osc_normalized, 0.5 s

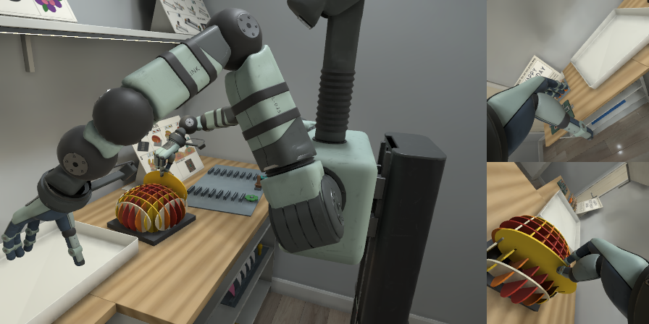R 616 -329 171, 18 7 -98, 34 93 13, 0, tips 13 33 104, 14 44 106, 6 38 52, -8 37 47. L 440 349 298, 0 0 -100, -100 0 0, 81, tips 13 10 103, 18 -89 104, 3 -89 105, -11 -90 102. Base. Camera 49 712 607, 24 -92 -31, -96 -27 4

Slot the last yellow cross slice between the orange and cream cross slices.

[0.004, 0.000, -0.075, 0.000, 0.000, 0.000, 1.00, 0.000, 0.000, 0.000, 0.000, 0.000, 0.000, 0.000, 0.000, 0.000, 0.000, 0.000, 0.000, 0.000, 0.000, 0.000, 0.000, 0.000, 0.000, -1.00, 0.000, 0.000, 0.000, 0.000, 0.000, 0.000, 0.000, 0.000, 0.000, 0.000, 0.000, 0.000, 0.000, 0.000, 0.000]
